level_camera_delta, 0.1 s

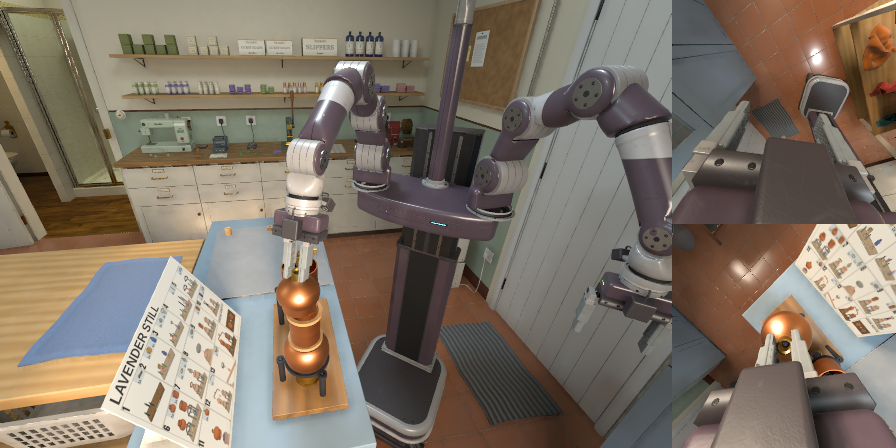R -77 373 480, -11 95 -28, -93 0 37, 22. L 543 469 417, 0 100 0, -86 0 50, 94. Base. Camera 1585, 0 48 88, 100 -1 0

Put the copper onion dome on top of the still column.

R502500503500500500478 L500500500500500500500 B500500500
